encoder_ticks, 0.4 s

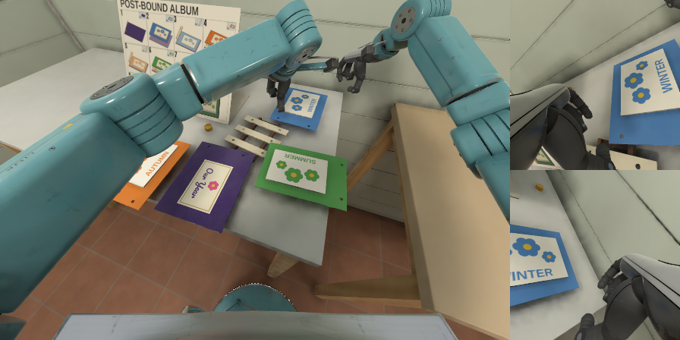R joints 93 30 -50 54 59 -73 3, 744 -291 924, 0 0 -100, 98 21 0, 29, tips 16 17 107, 16 77 107, 6 44 74. L joints 101 -9 -74 57 42 -92 72, 653 -62 923, 0 0 -100, -98 -20 0, 29, tips 16 -17 107, 16 -77 107, 6 -43 74. Torso joints 176. Base. Head 0 54. Camera 200 -1 1218, 58 0 -81, 0 -100 0
3108,2389,1476,2661,2715,1220,2080,29,16,17,107,16,77,107,6,44,74,3202,1948,1208,2701,2527,1007,2863,29,16,-17,107,16,-77,107,6,-43,74,176,0,0,2048,2049,2666

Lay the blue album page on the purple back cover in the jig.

3107,2389,1475,2665,2714,1220,2083,29,16,16,107,16,78,107,6,44,74,3202,1950,1208,2704,2527,1005,2864,29,16,-16,107,16,-78,107,6,-43,74,176,1,-80,2144,2049,2666
